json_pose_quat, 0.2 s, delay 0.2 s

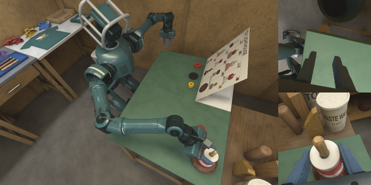R 721 -357 915, 76 -1 -65, -1 -100 0, 51. L 279 351 882, -1 1 -100, 100 0 -1, 32. Base. Camera 582 -551 1506, -37 49 -79, 88 46 -13
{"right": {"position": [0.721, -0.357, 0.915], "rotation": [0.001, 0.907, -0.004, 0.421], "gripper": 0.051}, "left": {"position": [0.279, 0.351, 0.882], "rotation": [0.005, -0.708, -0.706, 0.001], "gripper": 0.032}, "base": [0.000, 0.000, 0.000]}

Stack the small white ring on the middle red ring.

{"right": {"position": [0.721, -0.357, 0.899], "gripper": 0.044}}
